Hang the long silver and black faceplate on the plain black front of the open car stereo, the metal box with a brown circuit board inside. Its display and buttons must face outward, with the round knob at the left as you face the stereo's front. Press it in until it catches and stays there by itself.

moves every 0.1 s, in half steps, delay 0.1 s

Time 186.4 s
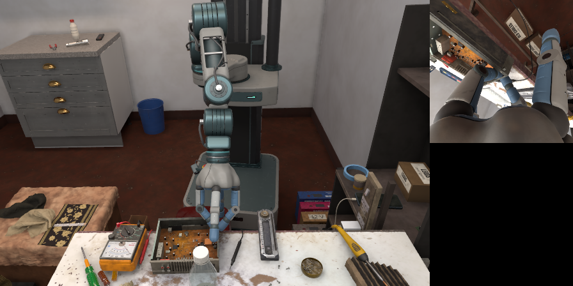C532 R496656399497586450600500493000t500493656i605500653m500508656r399500654e494548482

Ri499500500
R501498502i494500503
Ri492500504
hold
hold
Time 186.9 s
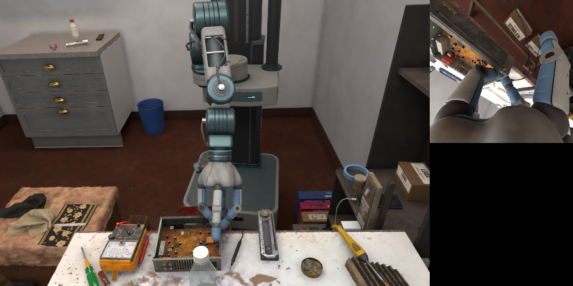C532 R496656399496587450600500492000t500493656i599500655m500508656r402500656e494548482

hold
hold
R497498500
R496496501
hold
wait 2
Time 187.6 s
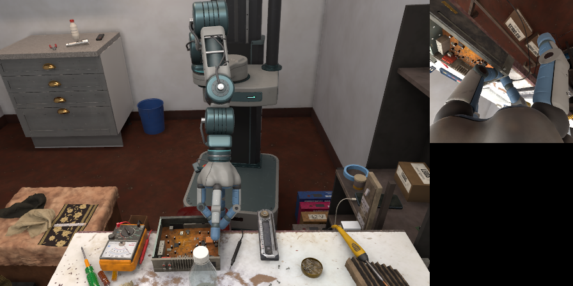C532 R496656399496587450600500492000t500493656i598500656m500508656r402500656e494548482

R500498500t500508495m500486491
Rt500499500m500499500
Rt500498500m500502500
R498498501t500496500m500504500
Rt500490500i508500496m500511500r492500496
R498498501t500477500i515500492m500525499r485500492
R501490502t500476501i515500491m500525500r485500491
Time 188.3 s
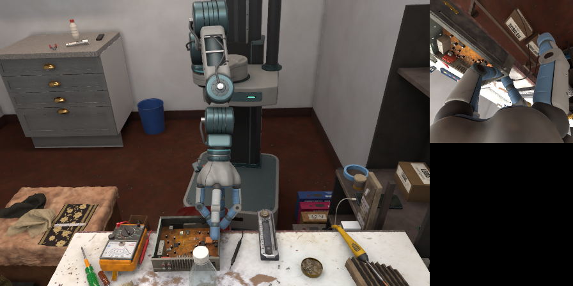C532 R496656399496586450600500492011t500485657i601500654m500515657r399500654e494547482

R502478503503500500500i514500490m500518500r486500490
R507462505i512500491r488500491
R511454507503500500500i510500492r489500492
R533464512504498499500i507500494
R558482515504498499500i504500496r496500497
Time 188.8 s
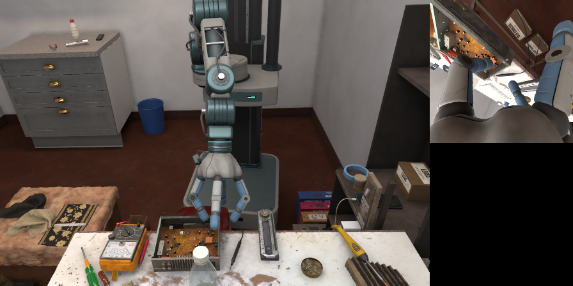C532 R497647401496587451600500492054t500464657i621500641m500537657r379500641e495542486

R581498517506498501500
R587506520506498501500
R586510518504496499500r499500499
R581512517504496499500
R563520511
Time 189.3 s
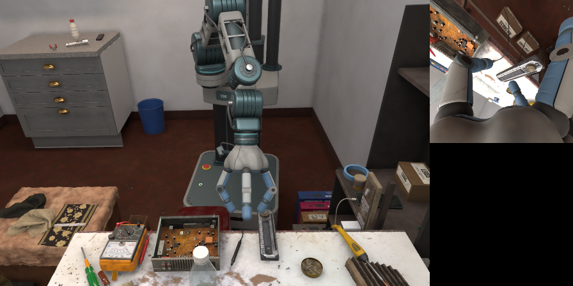C532 R518648405498589455600500495054t500463657i624500638m500537657r376500639e508541486

R544526503
R524526498
R513522497
R506514498
R503508498
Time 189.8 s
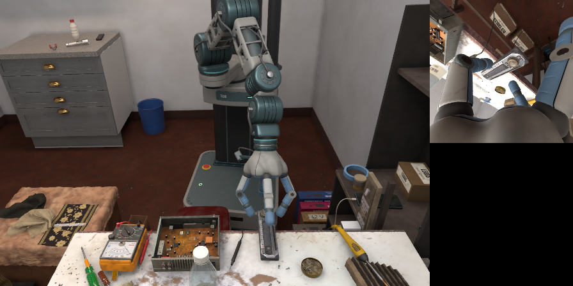C532 R527654406498590456600500495054t500463657i624500638m500537657r376500638e513545484

hold
hold
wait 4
R500502500
hold
hold
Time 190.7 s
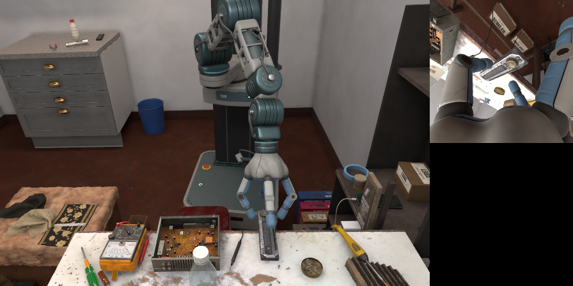C532 R527655406498590456600500495054t500463657i624500638m500537657r376500638e513545483

hold
R500508500
R502520499
R500528497
R499530496
R498528497
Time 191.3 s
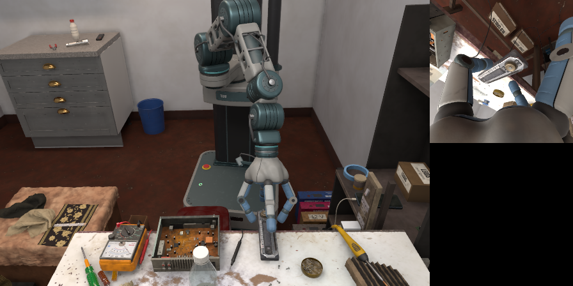C532 R527660405498590456600500495054t500463657i624500638m500537657r376500638e514549481

R500520497
R502510499
hold
hold
Rt500506500m500495500
Rt500512500m500489500
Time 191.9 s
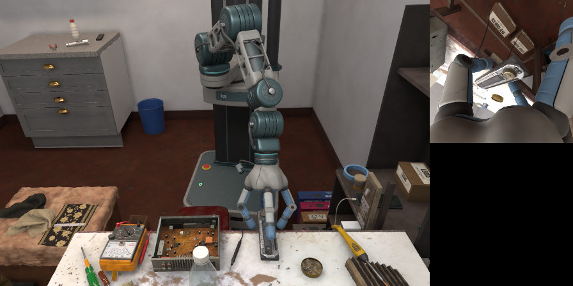C532 R527662405498590456600500495054t500464657i624500638m500537657r376500638e515551480

Rt500512500m500489500
Rt500505500m500490500
Rt500504498m500493497
R500502500t500515492i498500502m500477488r503500503
Rt500525486i495500504m500465478r506500506
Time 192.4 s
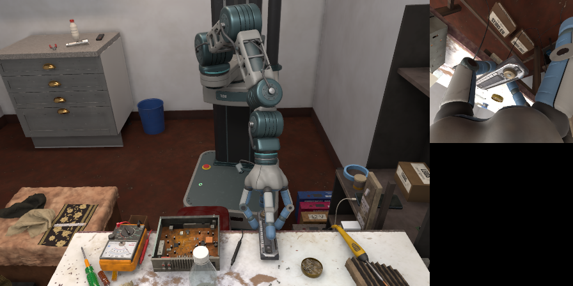C532 R527662405498590456600500495038t500472657i623500638m500529658r376500638e515551480

Rt500526485i493500506m500462476r507500506
Rt500526486i493500505m500461476r508500506
Ri493500505r507500506
Ri493500505m500460475r507500505
Ri494500504r507500505
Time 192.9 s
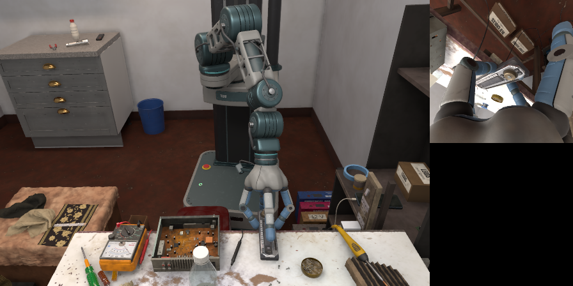C532 R527663405498590456600500495036t500474656i615500645m500529657r386500647e515551480

Ri494500504r506500504
Ri494500504r506500504
hold
Ri495500503r503500502
R500498500i495500503
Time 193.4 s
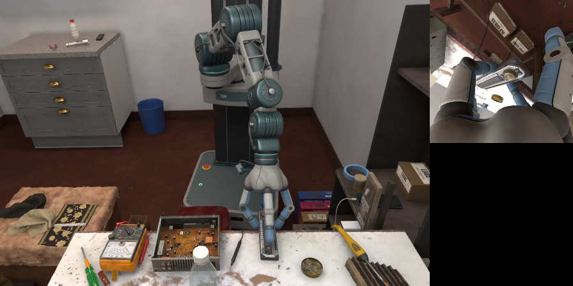C532 R527663405498590456600500495036t500474656i607500650m500529657r394500652e515551480

R500492500t500525487i495500503
R500484500e492494509
R500472500i495500503r499500499
R498466501
R500470500
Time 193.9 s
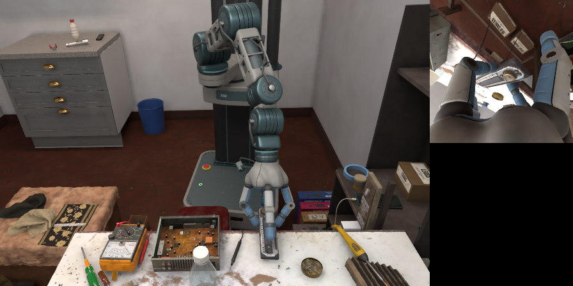C532 R527659405498590456600500495036t500474656i600500654m500529657r395500653e513548482

R500478500i497500501r503500501
R499488498
R500494500r505500502
Rr505500503
hold
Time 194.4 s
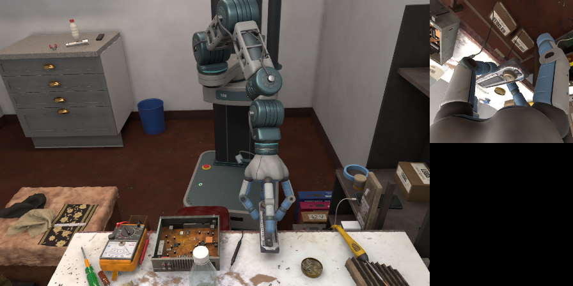C532 R527655405498590456600500495036t500474656i597500656m500529657r398500654e513546483

hold
R497498505498504497500
R493494511492508493500
R487492518486512488500
R483490524481518482500
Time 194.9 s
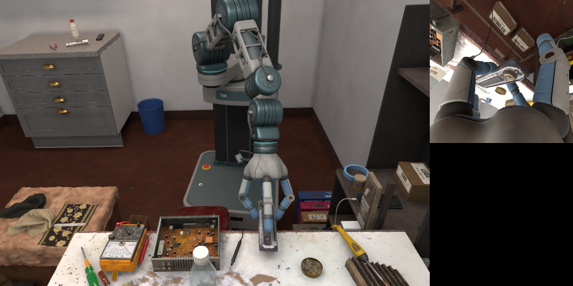C532 R526654406499588453600496492036t500474656i597500656m500529657r401500656e511544485

R480488529478522479500
R481486531475522479500
R482488532475522479500
R482488532478522479500
R483488529478522479500
